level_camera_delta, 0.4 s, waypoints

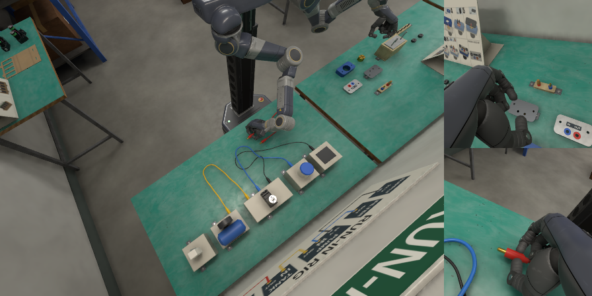R 47 983 465, -29 93 -23, -62 0 78, 1, tips 18 34 106, 18 57 108, 7 44 65, -9 40 58, -21 40 53. L 678 775 855, -8 93 -36, -98 0 20, 14, tips 17 -26 107, 17 -67 108, 6 -43 74, -10 -40 66, -22 -39 59. Base. Camera 1004, -10 92 38, 99 11 0

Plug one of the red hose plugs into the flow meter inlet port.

R419477476500486500499t502513493i503486491m500501498r499502498l500501498 L500500500500500500499t500500500i499500501m500500500r500500500l500500500
